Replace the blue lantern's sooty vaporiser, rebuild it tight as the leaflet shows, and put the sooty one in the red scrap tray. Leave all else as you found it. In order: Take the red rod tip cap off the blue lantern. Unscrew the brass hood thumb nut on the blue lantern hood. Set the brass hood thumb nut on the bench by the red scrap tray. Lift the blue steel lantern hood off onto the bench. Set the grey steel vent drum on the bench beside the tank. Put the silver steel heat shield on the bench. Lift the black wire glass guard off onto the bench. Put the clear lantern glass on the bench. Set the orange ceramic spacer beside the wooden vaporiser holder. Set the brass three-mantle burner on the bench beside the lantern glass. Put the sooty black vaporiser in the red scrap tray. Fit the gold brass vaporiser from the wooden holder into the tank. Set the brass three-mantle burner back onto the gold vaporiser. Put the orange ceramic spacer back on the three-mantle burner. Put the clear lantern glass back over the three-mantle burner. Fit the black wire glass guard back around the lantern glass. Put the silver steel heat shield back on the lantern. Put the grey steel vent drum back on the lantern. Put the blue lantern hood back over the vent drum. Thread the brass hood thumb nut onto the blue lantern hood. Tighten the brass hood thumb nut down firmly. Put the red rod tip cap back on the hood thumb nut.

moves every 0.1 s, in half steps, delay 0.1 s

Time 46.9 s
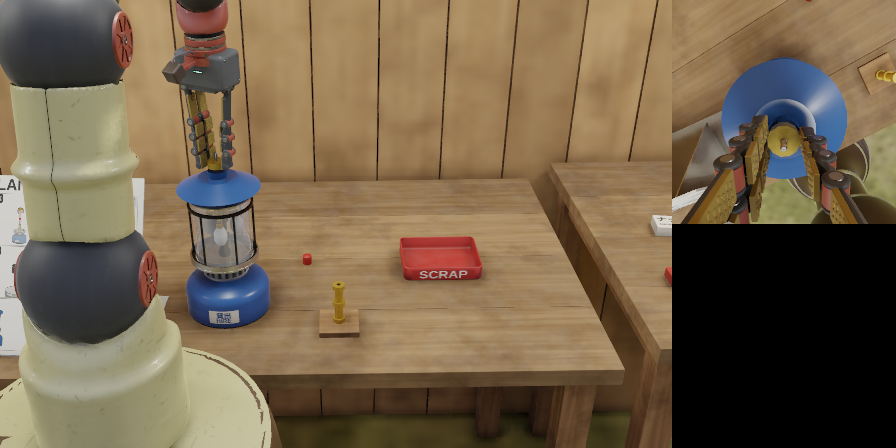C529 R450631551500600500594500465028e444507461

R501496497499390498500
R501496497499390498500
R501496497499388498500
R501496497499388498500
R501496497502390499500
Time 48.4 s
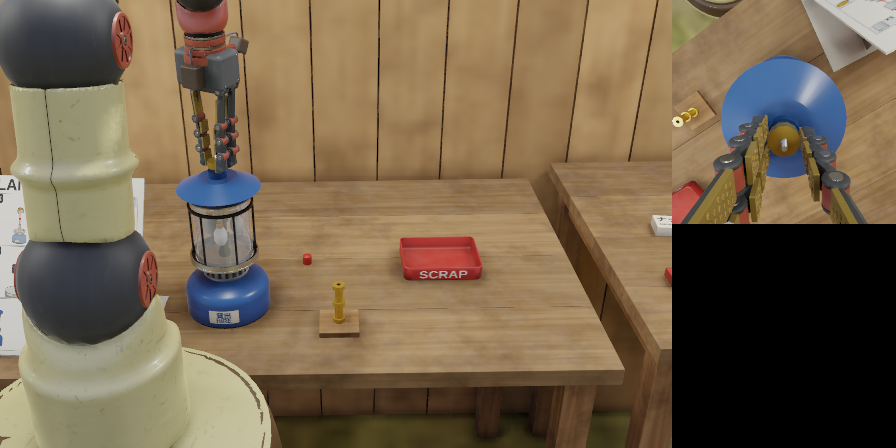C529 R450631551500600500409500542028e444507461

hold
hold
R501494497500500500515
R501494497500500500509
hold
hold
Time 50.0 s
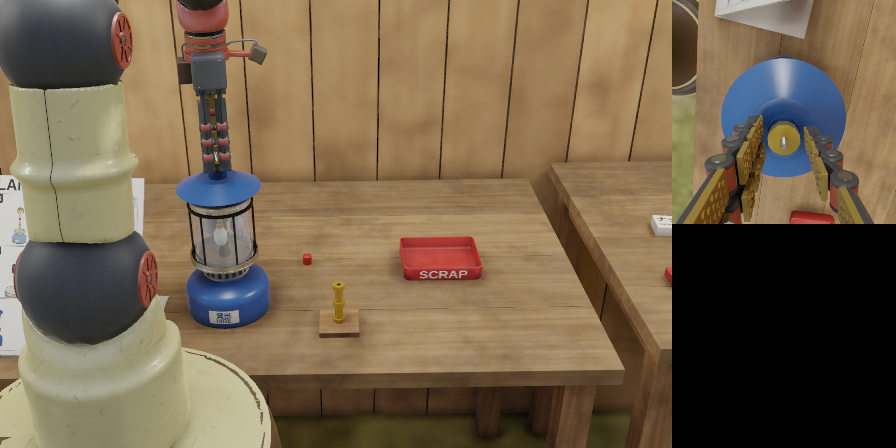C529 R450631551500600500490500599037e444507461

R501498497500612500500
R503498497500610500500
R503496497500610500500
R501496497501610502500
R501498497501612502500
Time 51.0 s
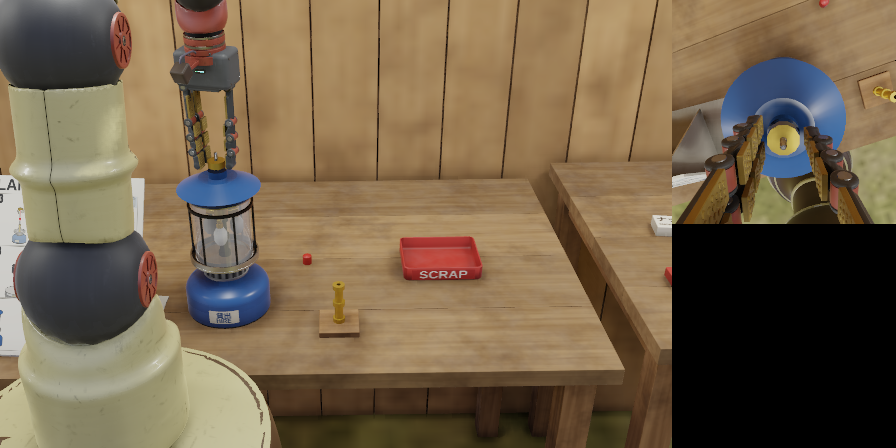C529 R450631551500600500593500462037e444507460

R501498497500612500500
R501496497500612500500
R501496497501610502500
R501496497501610502500
R501498497501610502500
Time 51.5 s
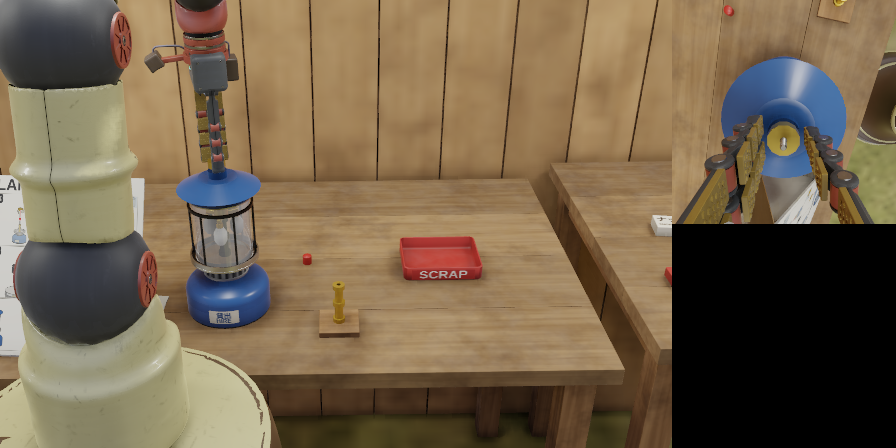C529 R450631551500600500515500401037e444507461

R499498498500610500500
R501498497500612500500
R501496497501612502500
R501496497501610502500
R501496497500610500500
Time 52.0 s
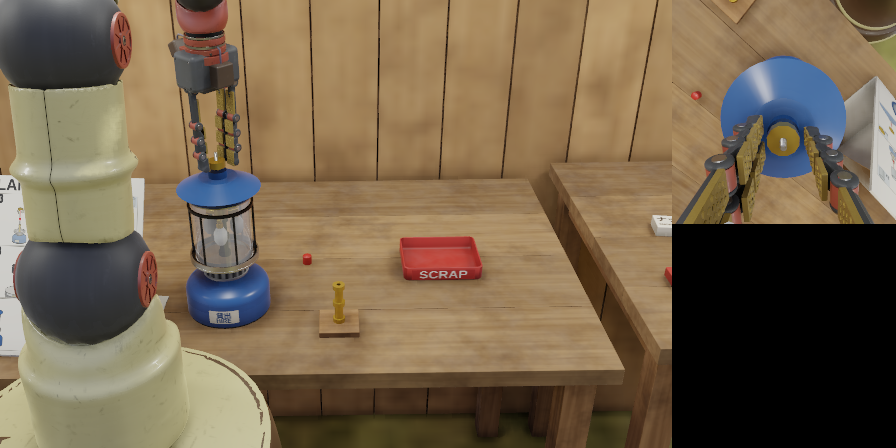C529 R450631551500600500423500436037e444507461

R501498497500586500500
R501498497500542500500
hold
hold
R502496499500500500482
Re500494513
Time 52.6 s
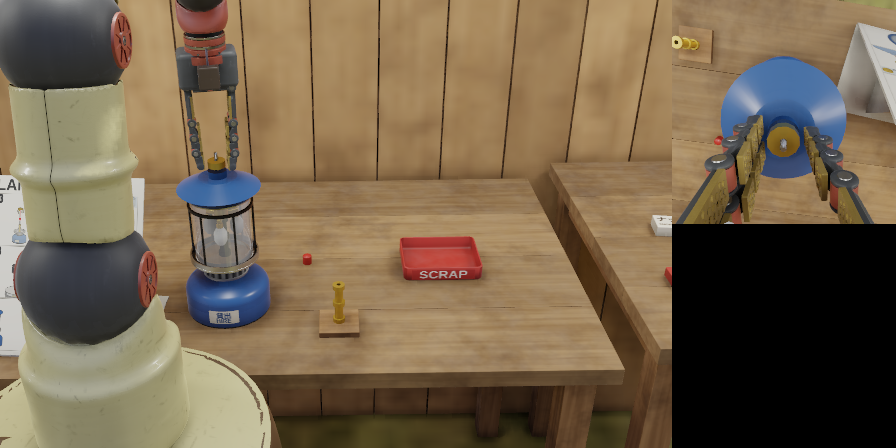C529 R450631551500600499402500480037e444507461

hold
hold
hold
hold
hold
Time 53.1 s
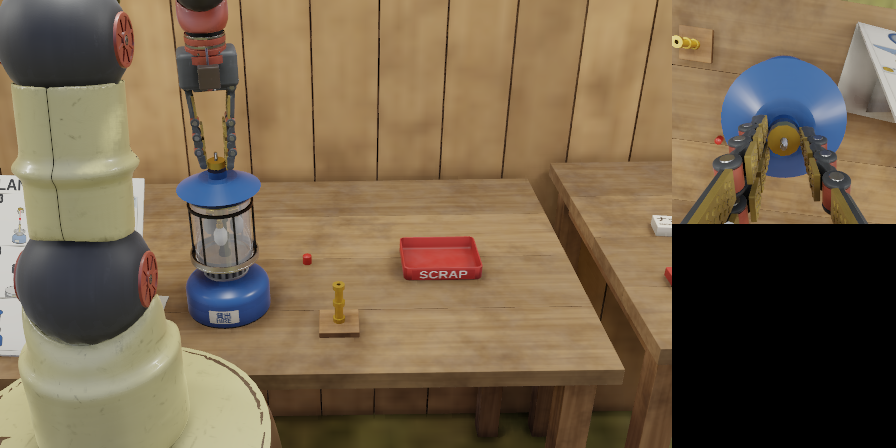C529 R450631551500600499402500480029e444507461

hold
R501496496500476500500
R501496496500432500500
R501496496500400500500
R501496496500390500500
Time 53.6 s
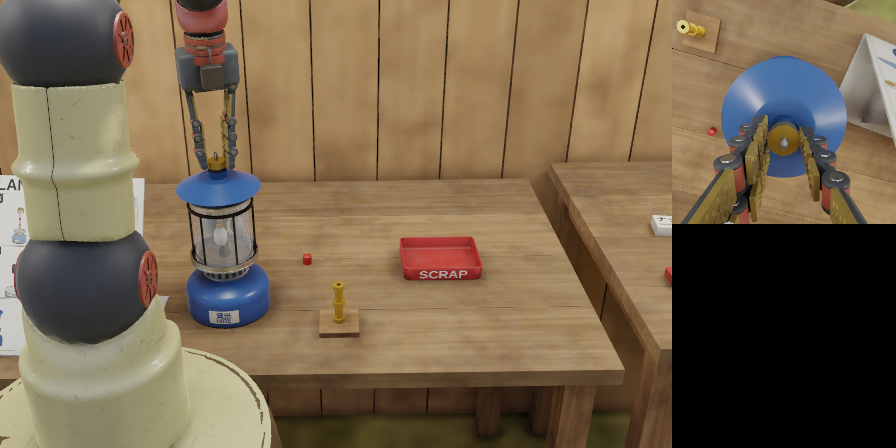C529 R450631551500600499409500459028e444506461

R501496496500388500500
R501496496500388500500
R501496496500388500500
R501496497500388500500
R503496497500388500500
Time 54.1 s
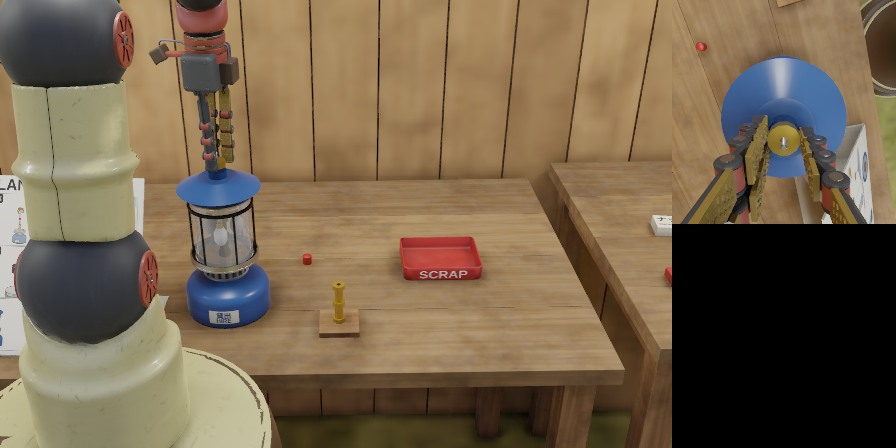C529 R450631551500600499488500401028e444506461

R503496497500390500500
R503496497502390499500
R501496497502388499500
R501496497500388500500
R501496497500390500500
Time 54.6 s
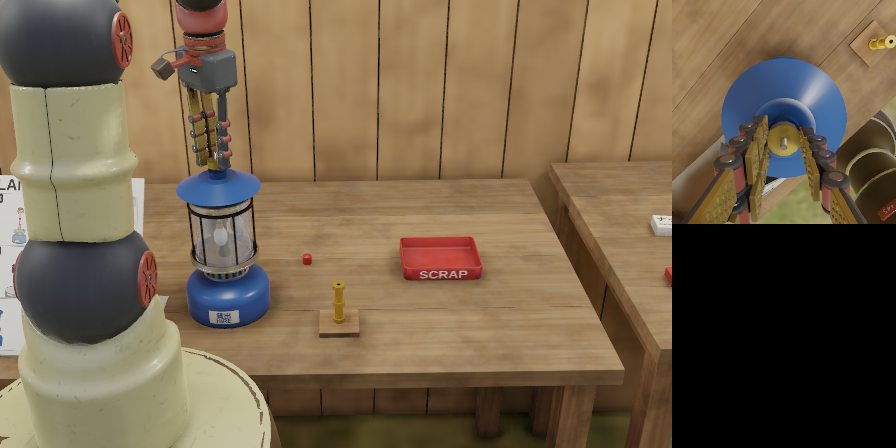C529 R450631551500600500579500439028e444506461

R501496497500390500500
R501496497499390498500
R501496497499388498500
R501496497500388500500
R501496497502390499500
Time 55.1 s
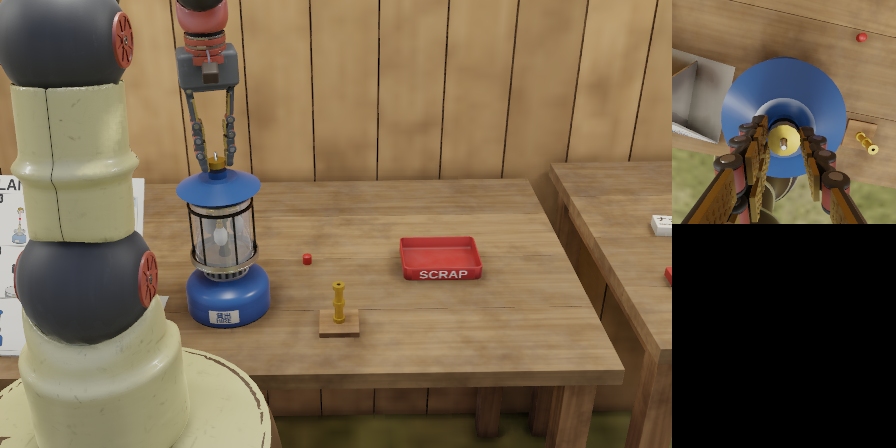C529 R450631551500600500593500536028e444507461

R501496497502390499500
R501496497499388498500
R501496497501388497500
R501496497502390499500
R501496497500390500500
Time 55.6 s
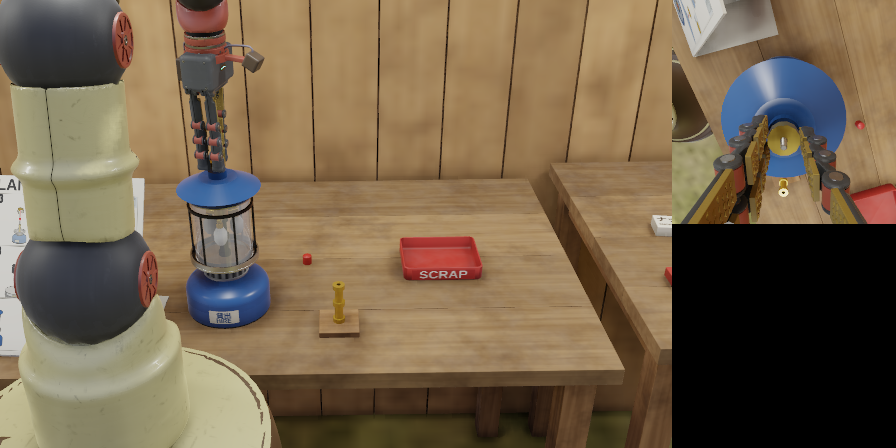C529 R450631551500600500517500598028e444507461

R501496497500388500500
R501494497502388499500
R501494497502390499500
R501494497500390500500
R501494497500414500500
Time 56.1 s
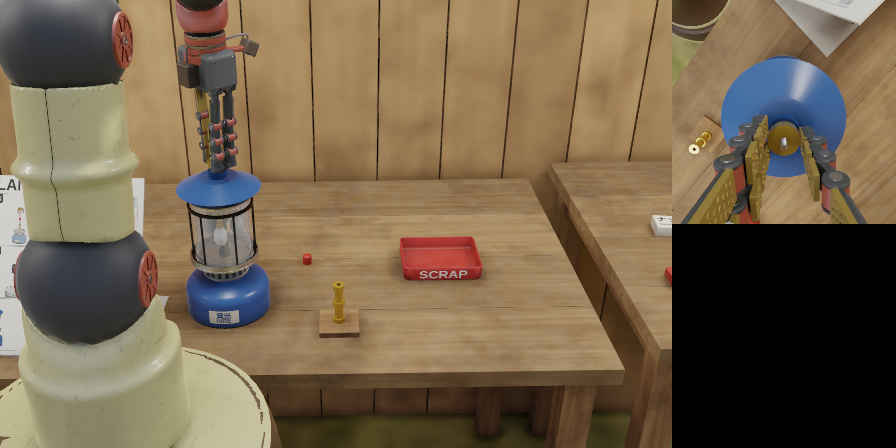C529 R450631551500600500425500566028e444507461

R501494497500456500500
Re500496511
hold
hold
hold
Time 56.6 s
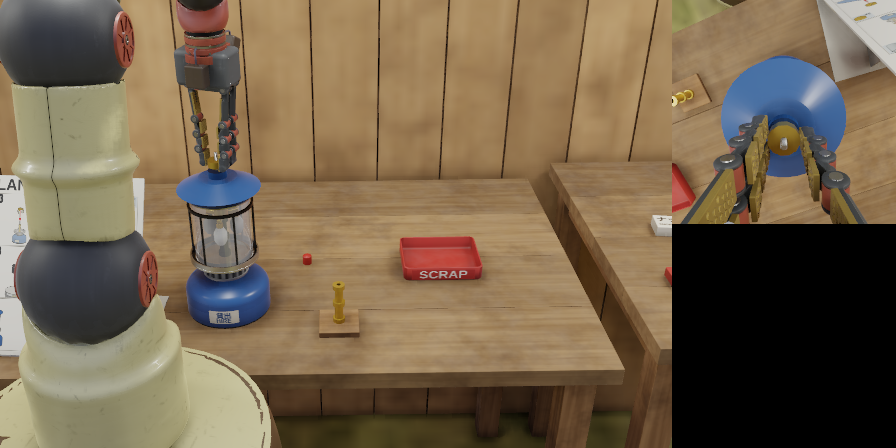C529 R450631551500600500405500532028e444506461

R501494497500500500515
R501494497500500500509
hold
hold
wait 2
R501498497500526500500
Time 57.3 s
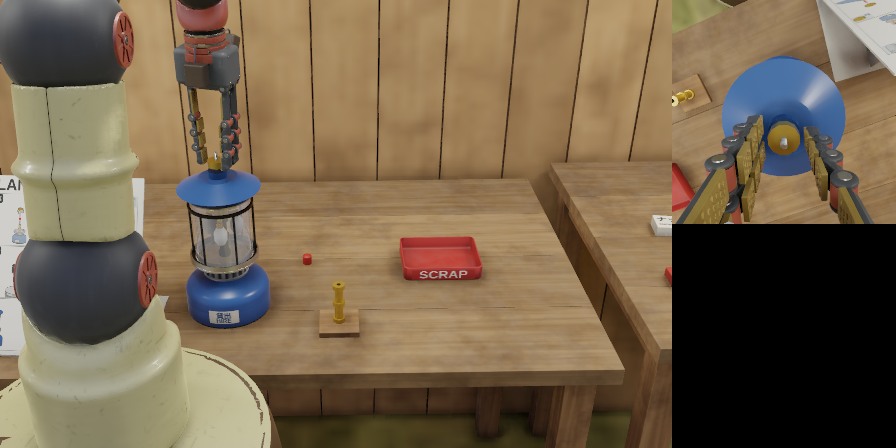C529 R450630551500600500405500532037e444506461

R501498497500568500500
R501498497500600500500
R501498497500610500500
R502498499501610502500
R502498499501610502500
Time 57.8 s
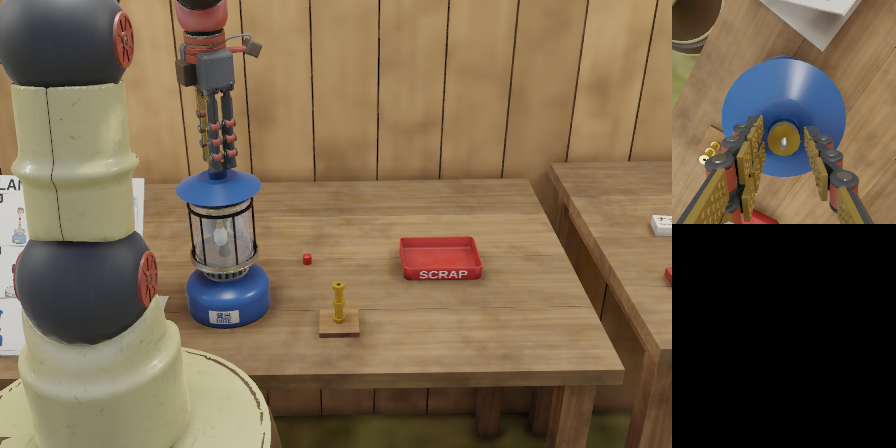C529 R450631551500600500451500587037e444506461

R503496497500612500500
R503496497500612500500
R501496497500610500500
R501498497500610500500
R501498497500610500500
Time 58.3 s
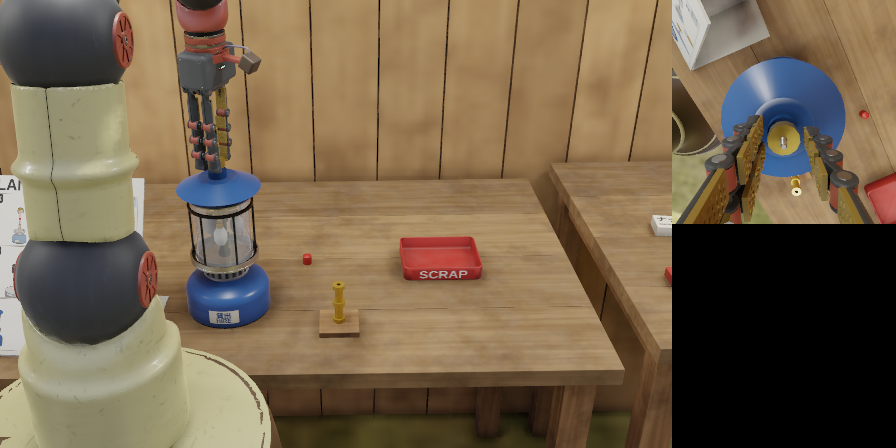C529 R450631551500600500550500587037e444506461

R501496497501610502500
R501496497501612502500
R503496497500612500500
R503498497500610500500
R501498497501610502500
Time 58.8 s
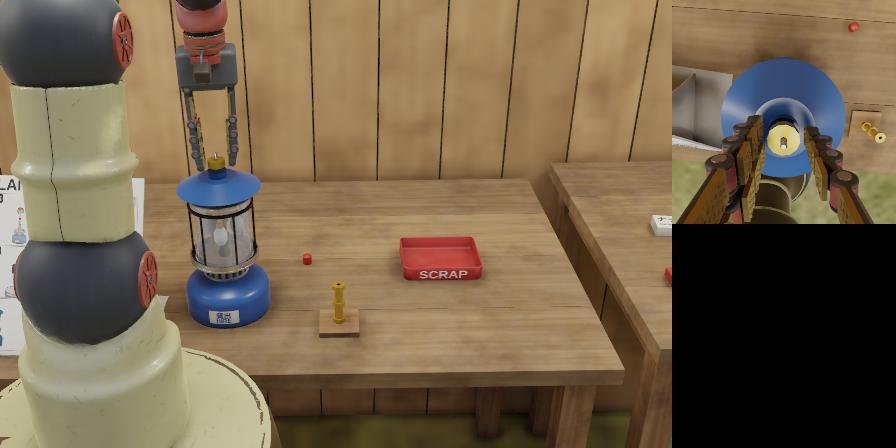C529 R450631551501600500600499502037e444506461

R501498496501610502500
R501496497500610500500
R501496497500612500500
R501496497501612502500
R501498497501610502500
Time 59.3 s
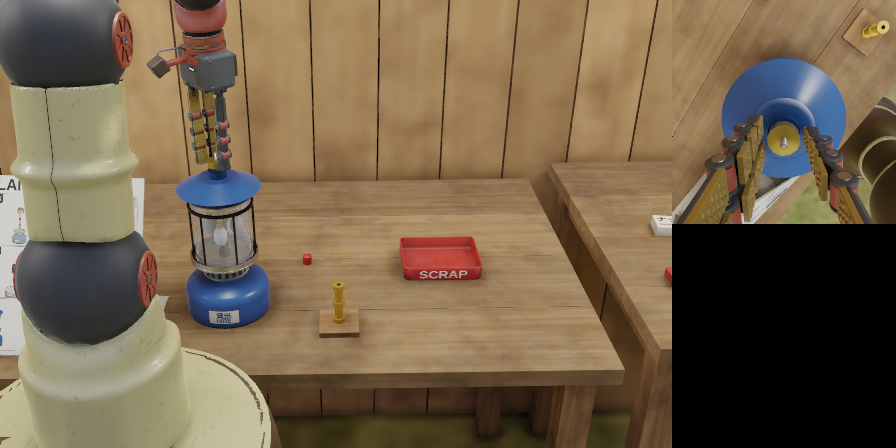C529 R450631551501600500553500415037e444506461

R501498497501610502500
R501498497501610502500
R501496497500610500500
R501496497500612500500
R501498497501612502500
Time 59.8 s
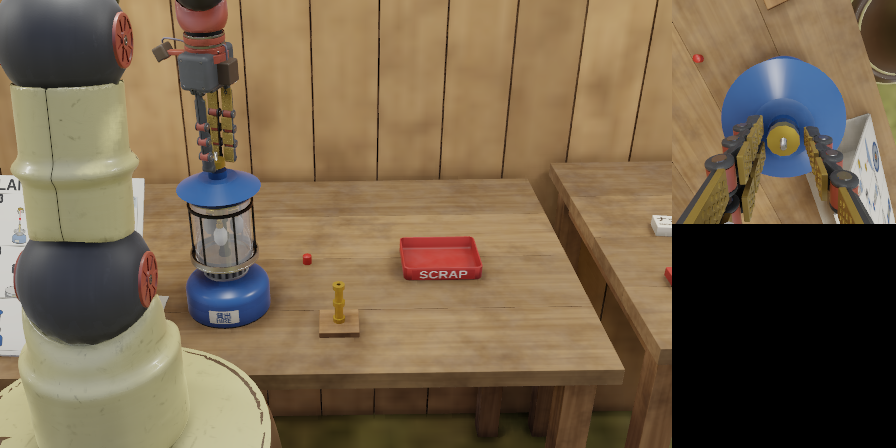C529 R450631551500600500456500410037e444506461

R501498497501610502500
R501496497500610500500
R501496497500586500500
R501498497500542500500
R501498497
